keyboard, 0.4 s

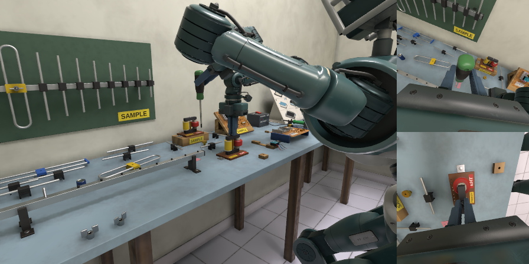R 135 224 901, 0 100 0, 74 0 -67, 8. L 11 17 806, -66 55 50, 60 0 80, 33. Base. Camera 323, -1 24 97, 100 2 0

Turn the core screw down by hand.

R> s1 e48 x8 L> x33
